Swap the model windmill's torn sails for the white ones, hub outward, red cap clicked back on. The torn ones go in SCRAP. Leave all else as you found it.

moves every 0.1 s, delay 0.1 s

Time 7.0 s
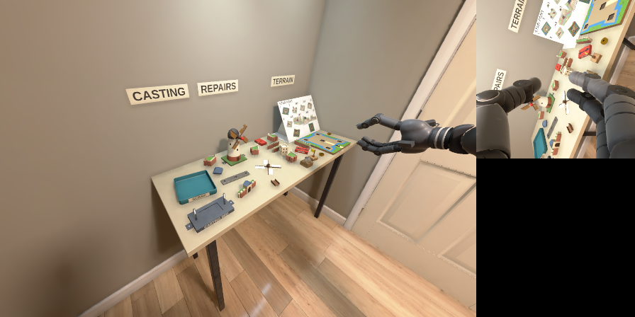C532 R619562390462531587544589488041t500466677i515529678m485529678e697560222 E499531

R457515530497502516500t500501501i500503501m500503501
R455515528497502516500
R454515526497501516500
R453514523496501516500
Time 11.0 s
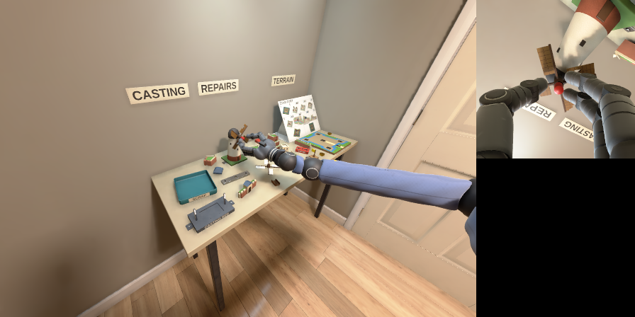C532 R509589437439500579430547446023t500477677i515523678m485523678e662579323 E499531

Rt500505500i500495500m500499500
R499498500t500505500i500495500m500500499
Rt500505500i500495500
Rt500505500i500495500
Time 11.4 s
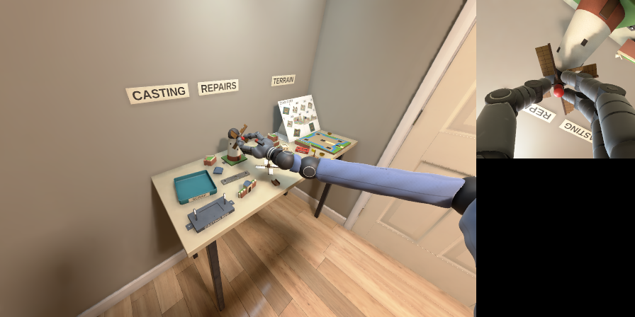C532 R508588438439500579430547446014t500482677i515518678m485521678e661579325 E499531

Rt500505500i500495500m500499500
Rt500505500i500495500m500501500
Rt500504500i500495500
Rt500506497i500496498m500496499
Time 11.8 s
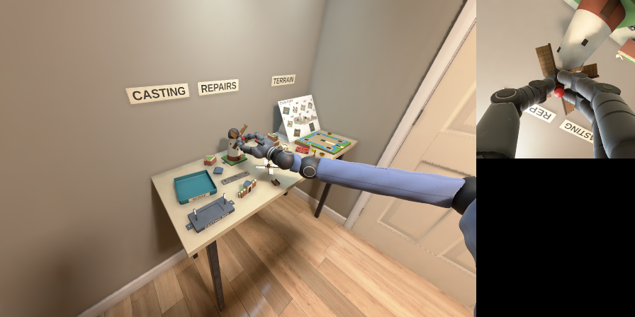C532 R508588438439500579430547446005t500489677i515511678m485522678e661579325 E499531

Rt500517490i500488493m500485495
Rt500526484i500481489m500477491
Rt500526484i500483491m500476491
Rt500528483i500483491m500474489
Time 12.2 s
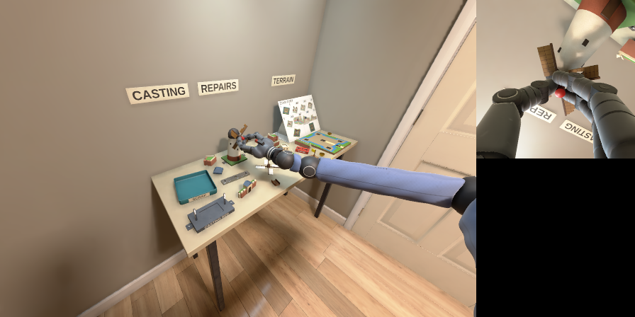C532 R508588439439500579430547446000t500492675i515503674m485521678e661579325 E499531

hold
Rm500474489
hold
R500499497
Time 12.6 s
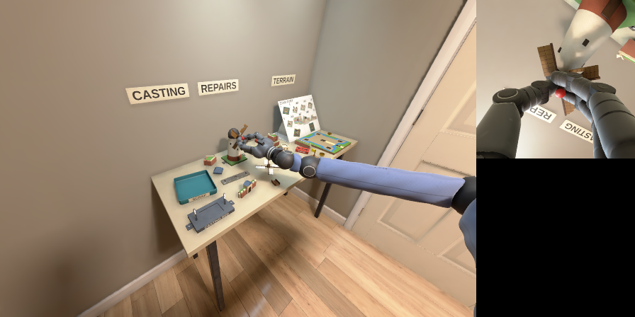C532 R508588439439500579430547446000t500493675i515501674m485521677e661579325 E499531

R501499496
R502499495
R502499494
R502499493
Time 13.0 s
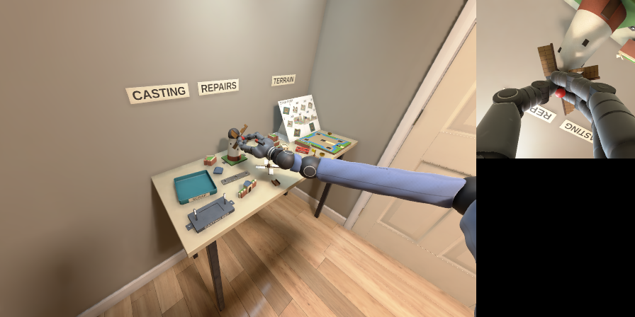C532 R509588438439500579430547446000t500493675i515501674m485521677e662579324 E499531

R501499495
R500499498t500524486i500486493
R500499499t500519490i500490495m500479492
R500499498t500514493i500493497m500483494
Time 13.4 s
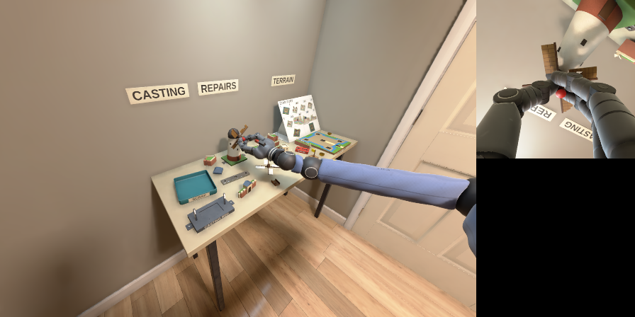C532 R509588437439500579430547446000t500494674i515502674m485521677e662579324 E499531

Rt500509496i500497499m500487496
R500498498
hold
hold
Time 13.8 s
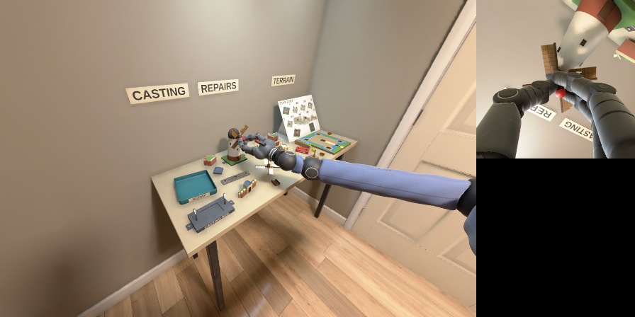C532 R510588436439500579430547446000t500493675i515503675m485521678e663579323 E499531

hold
R501499497t500508497i500498499m500488496
R503499494t500506498i500499500m500490497
R505498491t500504498i500500501m500491497e506497493
R505498490t500504498i500501500m500492497
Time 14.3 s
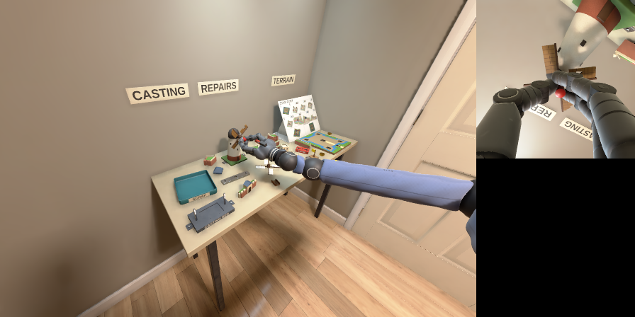C532 R511588436439500579430547446000t500492676i515503675m485521678e664579322 E499531

R505499491t500503499i500501501
R506500493499500499500t500503499m500493498
R509499493497499496500i500502501
R512499491496497493500t500503499m500494498
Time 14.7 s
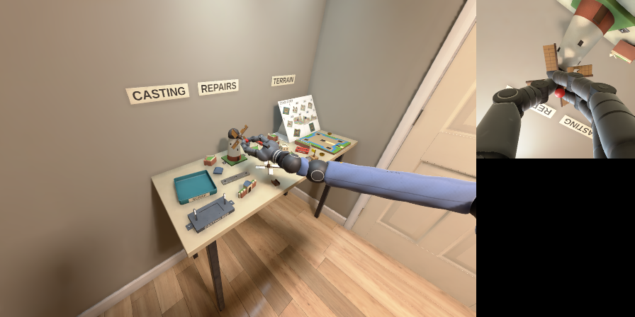C532 R514589432439501579430547446000t500491676i515504676m485521678e666578319 E499531

R516500490494496490500
R519502491491495488500
R520501492490495486500t500503499
R520502492489495485500e509467489
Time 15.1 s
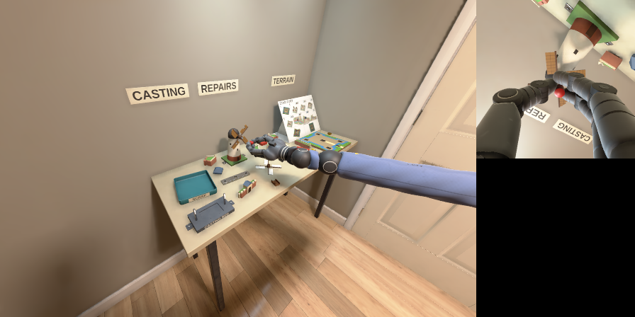C532 R519590429437513576438550440000t500491676i515506676m485521678e672569313 E499531

R520502493489495485500
R520502493489495485500t500504498i500499500
R519503493489495485500t500506497i500498499m500493497
R519502493489494485500m500492497
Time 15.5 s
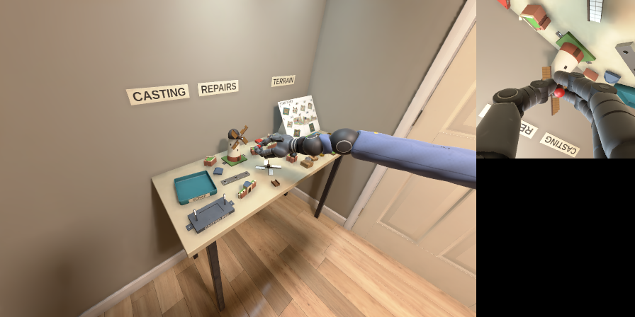C532 R529593425437539567455552427000t500491677i515506677m485521678e675557309 E499531

R519502493488494484500t500507497i500497499m500491497
R519502493489495484500t500508497i500497499m500490497
R518501493489495484500e490472510
R518502493489495485500
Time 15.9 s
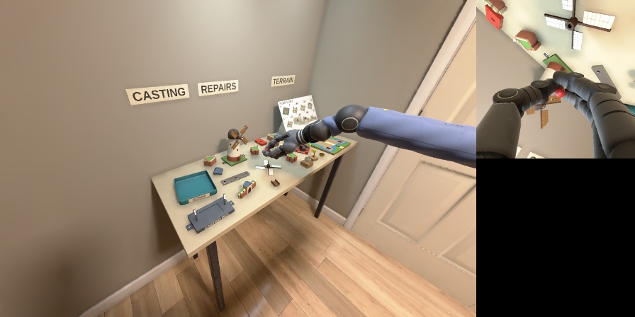C532 R538596422443562554472547416000t500492676i515505676m485521678e673548311 E499531

R518502493489495485500i500497499m500489497
R517503493489494484500
R517503493489494484500
R517503494489495484500
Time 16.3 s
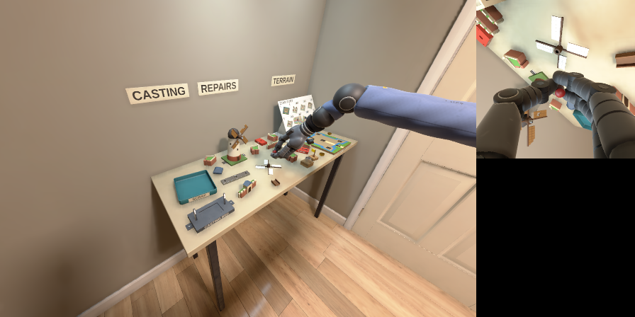C532 R546597419452578541486540409000t500492676i515505676m485521678e668536315 E499531

R517503494489495484500e477475520
R516505493489494484500e474468519
R513509494490494484500e470464519
R510515495490494484500e465465522
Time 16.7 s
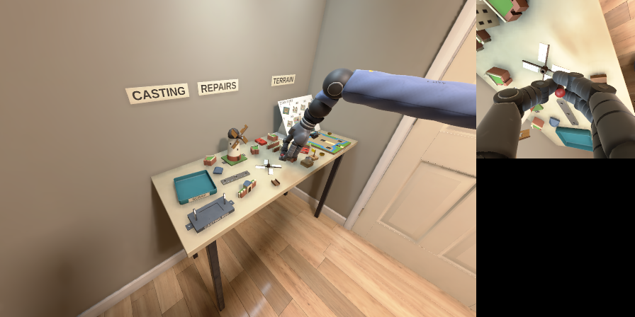C532 R556600416470593523502524403000t500492676i515505676m485521678e659525322 E499531

R506523497490495485500e460465524
R503529499490495486500e455464525
R500533500492496487500e455469524
R499532500494496490500t500504499i500499500m500491497e462483522
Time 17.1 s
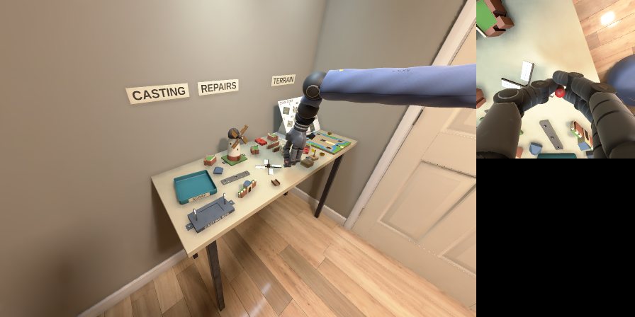C532 R561610414489599507513508401000t500492676i515505676m485521678e644510331 E499531

R499525499496498493500m500492497e476497517
R500518499498499496500t500503499i500501500m500494498e487505512
R499510499
R499505499
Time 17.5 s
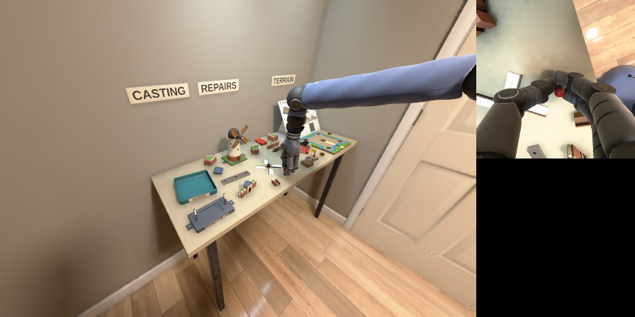C532 R561621414500600500517500402000t500491677i515505677m485521678e633506337 E499531

hold
hold
hold
hold
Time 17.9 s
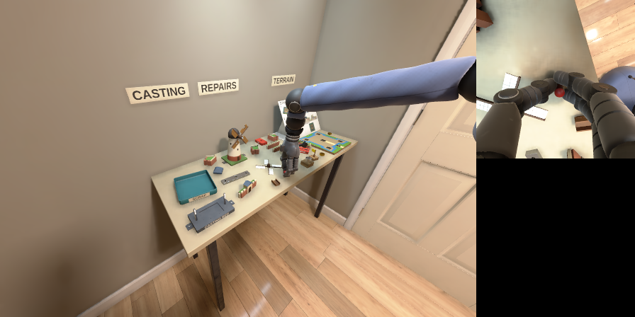C532 R561623414500600500518500402000t500491677i515506677m485521678e633506338 E499531

R499500499
R499501499
R499502499
R499502499
R499498499t500504498i500499500m500493498
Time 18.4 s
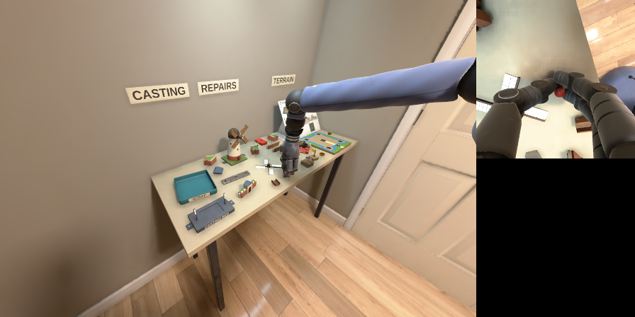C532 R561624414500600500518500402000t500491677i515506677m485521678e633507338 E499531

Rt500505498i500498499
hold
hold
Rm500492497
hold
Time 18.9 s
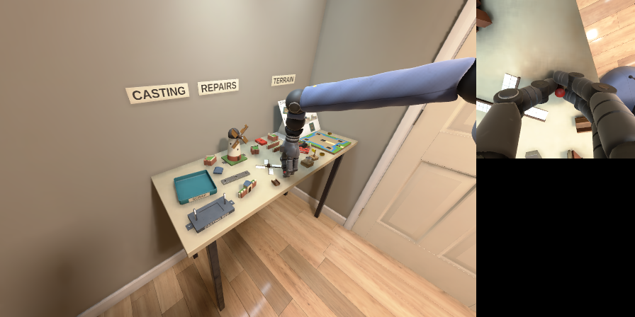C532 R561624414500600500518500402000t500492677i515505676m485521678e633507338 E499531

Rt500503499i500499500m500494498
Rt500501500m500498500
R499498499t500499500i500501500m500501500
Rt500498500i500502500m500502500
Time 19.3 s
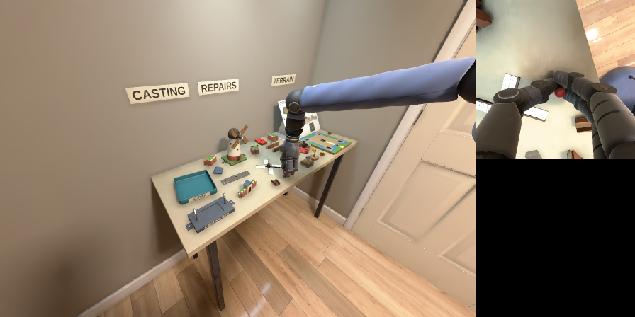C532 R561623414500600500518500402000t500491677i515505677m485521678e633507338 E499531

Rt500497500i500504500m500503500
Rt500496500i500505500m500504500
R499498499t500485500i500515501m500511500
R499494499t500482499i500519501m500513499
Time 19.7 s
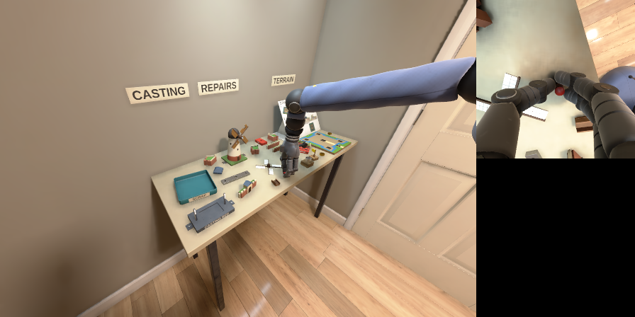C532 R561623414500600500518500402005t500488677i515508676m485524678e633507338 E499531

R499490499i500516501m500508499
R500481498502502502500t500493500m500501500
R500472498505503504500m500496500
R499463499508505506500i500502500m500494500
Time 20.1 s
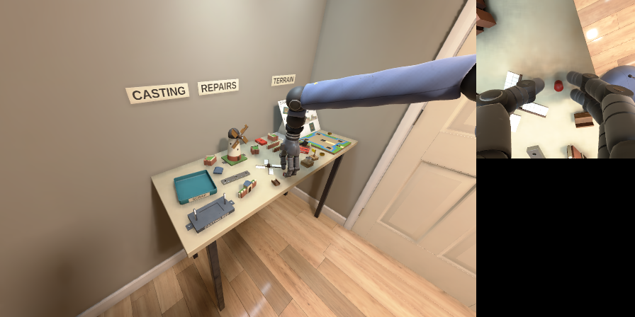C532 R561621414500600500517500402037t500471676i515526678m485535678e634506336 E499531

R495459500510507507500m500495500e525494476
R486460502511508509500e523497478
R477465505512509510500e520502483
R467471509513510511500e514506490
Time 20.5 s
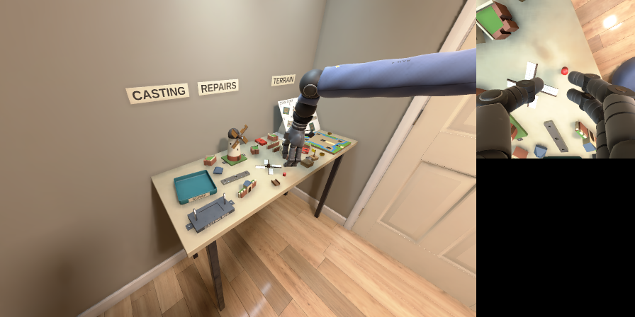C532 R558604415490598515507516401036t500470677i515528678m485529678e644503327 E499531

R460476512513509511500e508507497
R455479513513509511500e502508503
R452480514514509511500e498507506
R451480514514509512500e495508509
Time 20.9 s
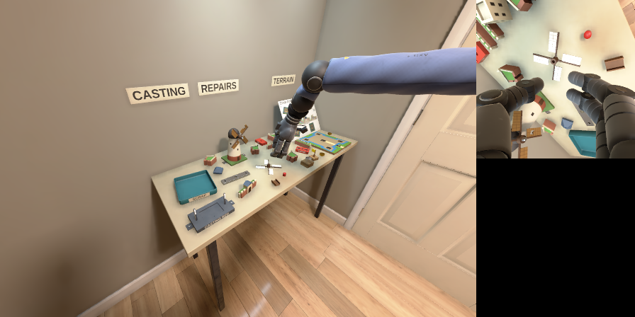C532 R543593421479591535489533406036t500470677i515528678m485529678e646504325 E499531

R451480514514509512500e492506511
R453482514513509511500e488505514
R456484515512508510500e484504516
R462486515510506508500
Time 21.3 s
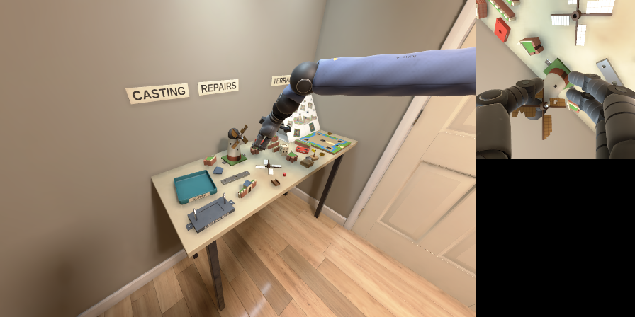C532 R523585427472579555470547417036t500470677i515529678m485529678e641504330 E499531

R469490514508505506500
R479494511
R488497507502501501500
R495498503
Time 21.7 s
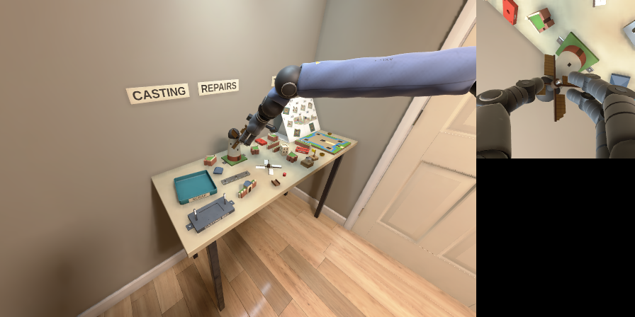C532 R510581434470570565460552425036t500470677i515529678m485529678e634504336 E499531

R498499500
hold
hold
R498505504498500504500t500506499i500496500m500495500
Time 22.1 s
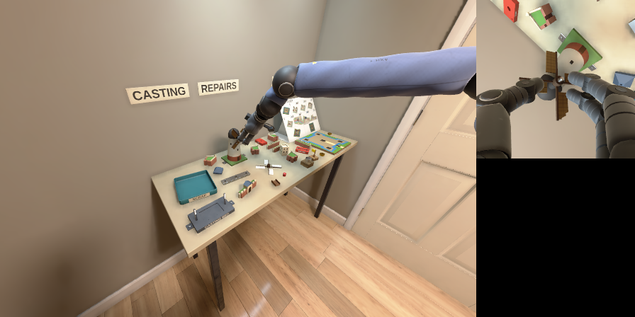C532 R509581435470570565460553425036t500470677i515529678m485529678e633505337 E499531

R497511508495500508500
R496513510495500507500t500505500i500496500
R495510509497500504500t500504500i500496500m500495500
R494507506t500504500i500496500m500495500
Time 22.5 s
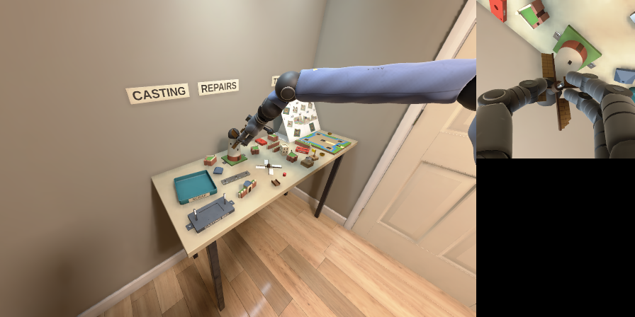C532 R507586438464571561456544422026t500476676i515525678m485524678e634510338 E499531

R496503503t500504500i500496500
R497501500t500499500i500496500m500495500e501502500
R498501500i500496500e500501500
Ri500496501m500499500
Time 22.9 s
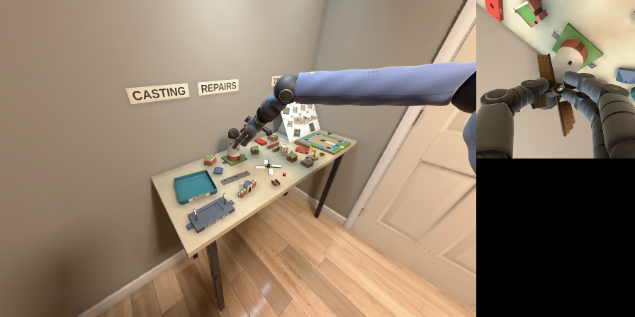C532 R506587440463570561455544422021t500477677i515520678m485521678e634511340 E499531

Ri500496501m500501500
Ri500495500
Ri500494500
Ri500494499
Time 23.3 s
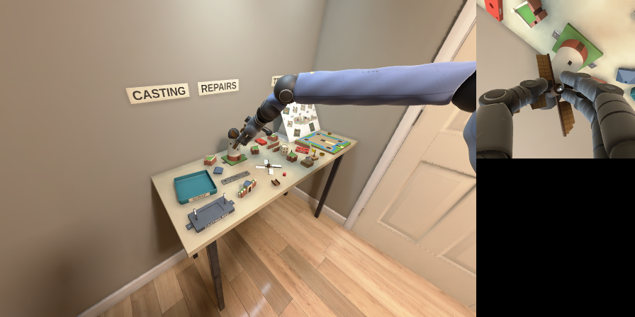C532 R506587440463570561455544422019t500476676i515515678m485521678e633511340 E499531

Rt500499500i500494500
Ri500495500
Rt500504499i500498499m500497499
Rt500508498i500496497m500493498
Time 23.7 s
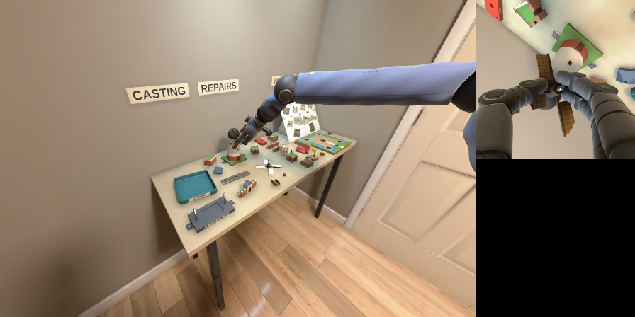C532 R506587440463570561455544422016t500476676i515508678m485521678e633511340 E499531

Rt500513496i500494496m500490497
Rt500512496
hold
hold
